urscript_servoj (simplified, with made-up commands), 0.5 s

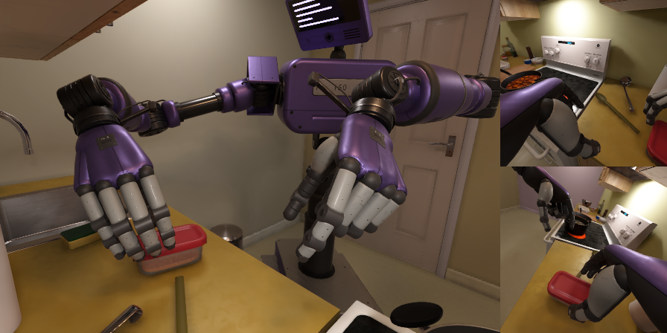R joints 49 68 -32 82 99 -68 -19, 785 -641 934, -6 26 -96, 90 43 6, 103, tips 26 20 218, 37 147 219, 7 150 219, -22 149 213, -48 153 191. L joints 91 -8 -88 59 58 -50 86, 895 -357 990, -3 -55 -84, -100 5 0, 76, tips 26 -12 218, 26 -152 220, 11 -76 130, -17 -70 116, -37 -68 104. Torso joints 417. Camera 1325 -475 1206, -97 6 -24, 6 100 1
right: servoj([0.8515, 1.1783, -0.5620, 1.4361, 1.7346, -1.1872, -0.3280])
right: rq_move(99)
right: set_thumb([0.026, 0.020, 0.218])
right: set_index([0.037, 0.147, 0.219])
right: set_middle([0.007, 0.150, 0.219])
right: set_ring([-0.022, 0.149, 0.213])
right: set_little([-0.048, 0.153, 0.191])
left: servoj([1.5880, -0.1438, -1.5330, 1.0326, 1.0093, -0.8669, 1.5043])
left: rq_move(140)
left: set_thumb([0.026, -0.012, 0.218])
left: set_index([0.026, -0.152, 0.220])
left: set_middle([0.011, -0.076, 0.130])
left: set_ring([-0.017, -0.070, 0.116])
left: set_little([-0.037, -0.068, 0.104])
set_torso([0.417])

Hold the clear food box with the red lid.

right: servoj([0.8033, 1.1783, -0.5896, 1.4313, 1.7453, -1.1174, -0.3658])
right: rq_move(95)
right: set_thumb([0.026, 0.016, 0.218])
right: set_index([0.037, 0.148, 0.219])
right: set_middle([0.007, 0.148, 0.219])
left: servoj([1.5901, -0.1442, -1.5319, 1.0326, 1.0110, -0.8685, 1.5030])
left: set_little([-0.037, -0.069, 0.105])
set_torso([0.416])
